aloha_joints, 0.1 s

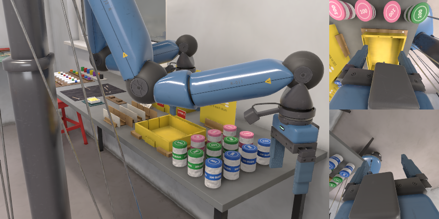R joints 26 16 89 0 -105 -26, 484 -418 160, 0 0 -100, 0 -100 0, 94. L joints -25 -6 113 0 -107 -45, 361 81 145, 0 0 -100, -94 -34 0, 89. Torso joints 736. Base. Camera 148 -975 511, 12 94 -32, 99 -13 -1
[-0.443, -0.113, 1.975, -0.001, -1.864, -0.781, 0.95, 0.462, 0.275, 1.559, 0.000, -1.834, -0.462, 1.00, 0.736, 0.000, 0.000, 0.000]

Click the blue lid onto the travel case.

[-0.446, -0.111, 1.972, -0.001, -1.864, -0.779, 0.95, 0.464, 0.277, 1.553, 0.001, -1.831, -0.464, 1.00, 0.736, 0.000, 0.001, 0.000]
